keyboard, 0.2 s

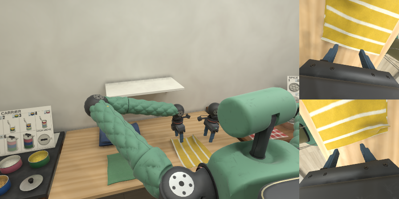R 375 744 1027, -12 99 -3, -19 1 98, 66. L 182 744 1031, 10 99 3, 29 -1 -96, 65. Base. Camera 850, -1 41 91, 100 2 0

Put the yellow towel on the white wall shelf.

R> a6 f7 w3 q1 L> d3 f7 s5
